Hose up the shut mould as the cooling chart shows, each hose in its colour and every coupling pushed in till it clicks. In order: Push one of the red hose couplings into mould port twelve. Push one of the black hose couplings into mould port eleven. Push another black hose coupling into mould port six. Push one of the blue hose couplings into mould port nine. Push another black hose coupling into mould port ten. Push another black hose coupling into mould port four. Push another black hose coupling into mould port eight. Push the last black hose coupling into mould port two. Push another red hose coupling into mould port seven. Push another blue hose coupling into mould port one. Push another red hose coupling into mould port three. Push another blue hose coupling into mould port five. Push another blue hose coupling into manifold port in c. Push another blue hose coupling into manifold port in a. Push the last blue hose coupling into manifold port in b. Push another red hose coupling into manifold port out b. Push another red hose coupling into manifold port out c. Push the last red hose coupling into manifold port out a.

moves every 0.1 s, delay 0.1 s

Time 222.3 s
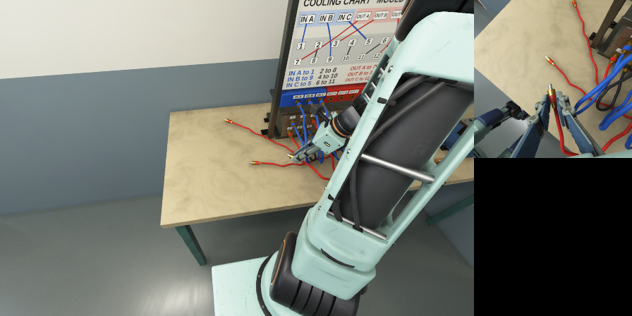C550 R559631359465591523554500584015e546506293 E491550

R554484506500515499500
R553484505500515500500e508503505
R553484506500514500500
R553485508500514499500
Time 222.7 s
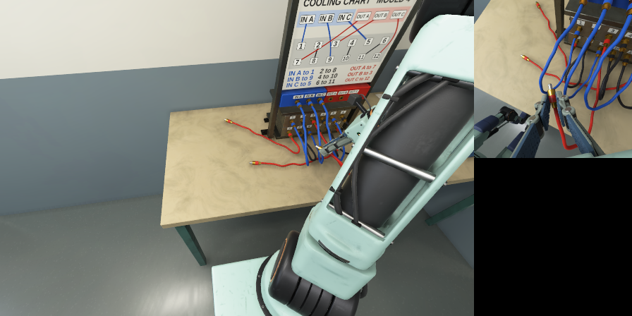C550 R582624361470591530571500570015e550507293 E491550

R553488509500515499500
R551494516500515500500
R548501524500514500500
R538512533500514499500
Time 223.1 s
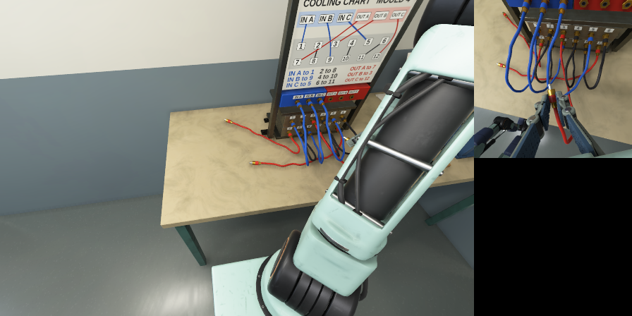C550 R605620367477591534585501553015e557511299 E491550

R526519540501515499500
R516511548501515499500
R510495551501515499500
R503478548500514499500
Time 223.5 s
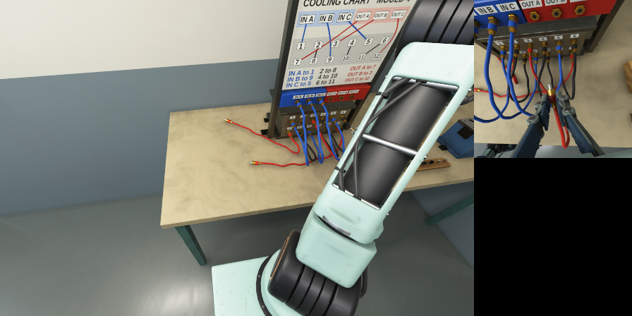C550 R616625385485591538594501534015e563520310 E491550

R498469544501513499500
R495474544501510499500
R494488545501506500500
R496502538
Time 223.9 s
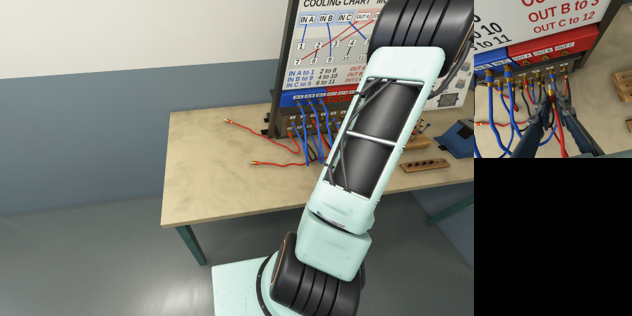C550 R616614405493591540598500517015e559524318 E491550

R497510526501501500500
R498507512
R499502504
hold
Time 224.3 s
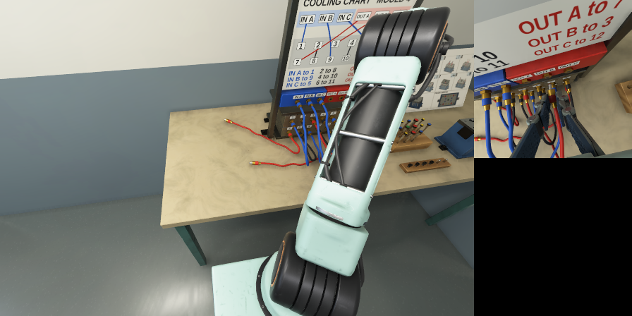C550 R614617414494591540599500516015e560531324 E491550

hold
R499500503e497503504
R498499507
R497499510
R498499510
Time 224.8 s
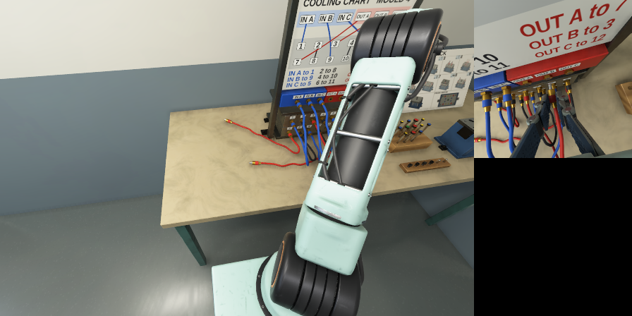C550 R614617416493591540599500516015e559532326 E491550

R498500510501500500500
R497500511502500500500
R496500513503499500500
R494500517
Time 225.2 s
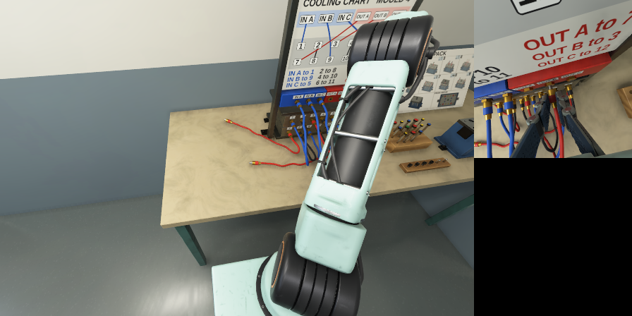C550 R613616420494591541599500516015e560534328 E491550

R494499519503500500500
R493500522504500500500
R492500522505499500500
R492499520
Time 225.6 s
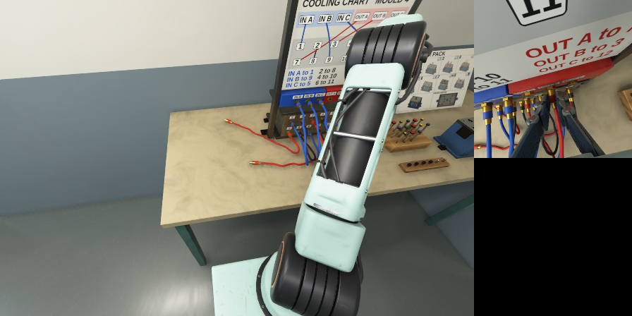C550 R613616423494591541599499516015e560536330 E491550

R492499521
R493499520
R495500514504500501500
R497500507502500501500
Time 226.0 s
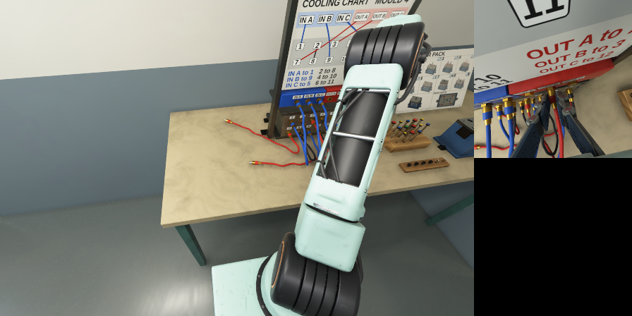C550 R613616423494591540599499516015e560537331 E491550

R499500502501500501500
R500500498500500501500
R500500497
hold
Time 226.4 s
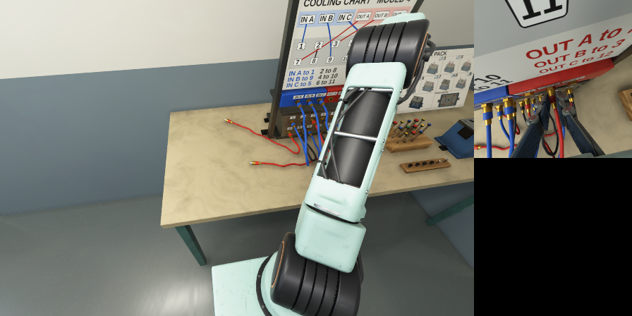C550 R613616421494591541599500516015e560535328 E491550

hold
R500499499500500500500
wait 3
R500500500
hold
hold
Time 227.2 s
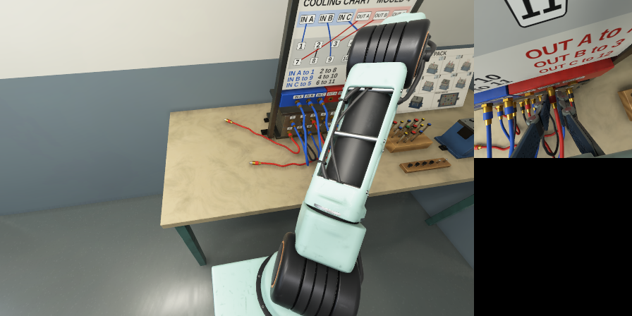C550 R613616422494591541599500516015e560536328 E491550

hold
R500500499500500500510
hold
hold
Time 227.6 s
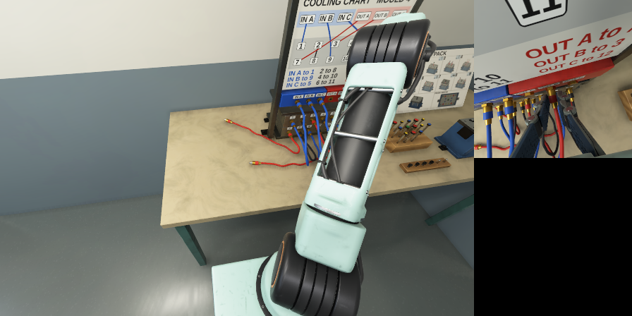C550 R613616421494591541599500516023e560535328 E491550

hold
R500497497
R499487486499500500500
R495478474499499500500
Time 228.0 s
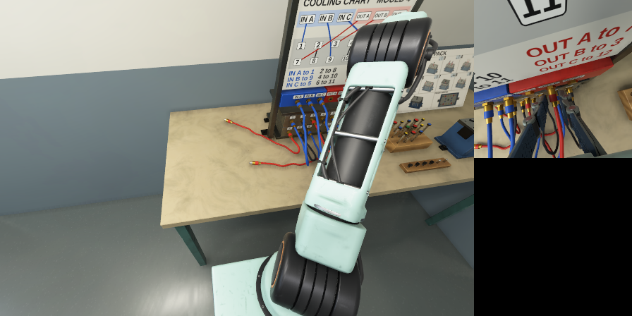C550 R613616420494591541599500516025e560535328 E491550

R479479469500496500500
R463487471500492500500
R451496475499487500500
R449502478499483500505
